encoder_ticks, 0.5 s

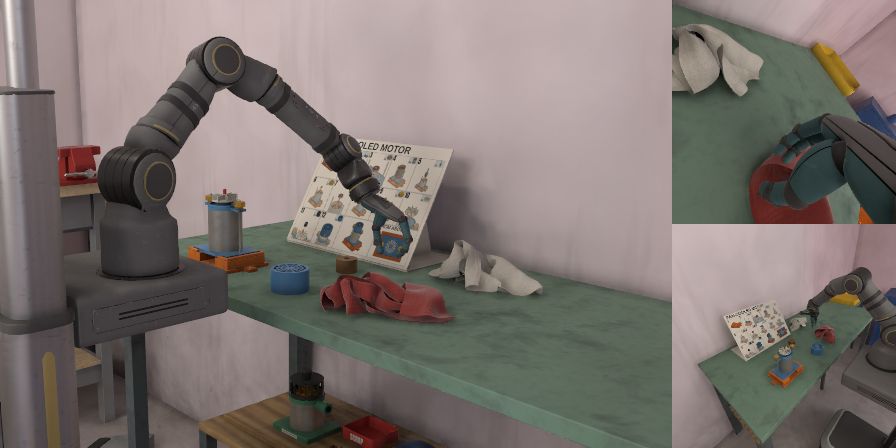R joints -12 37 -23 96 -33 39 92, 537 -143 92, 1 0 -100, 30 -96 0, 30, tips 12 18 104, 20 61 105, 5 61 105. Torso joints 592. Base. Camera -620 -1223 463, 67 72 -20, 73 -68 1
1910,2473,1784,3139,1673,2486,3099,30,12,18,104,20,61,105,5,61,105,592,0,0,2048

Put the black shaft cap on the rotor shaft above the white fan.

2113,2754,1793,2745,1807,2645,3092,31,12,18,104,20,61,105,5,61,105,592,0,0,2048
